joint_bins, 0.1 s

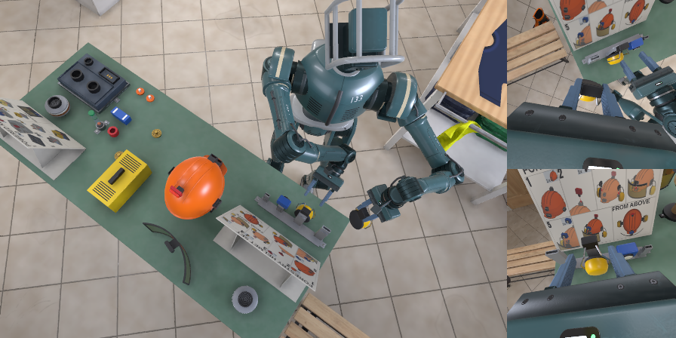R joints 97 -16 -122 106 -122 104 149, 391 26 198, 76 -33 -56, -38 -92 2, 60. L joints 66 46 -43 112 -96 102 -2, 454 179 341, 18 -30 -94, -86 -52 0, 35. Torso joints 463. Base. Camera 836 -188 1466, -37 -3 -93, -22 97 5

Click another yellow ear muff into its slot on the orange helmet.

127 130 124 123 126 123 126 139 128 128 128 128 128 128 128 0 128 128 128 128
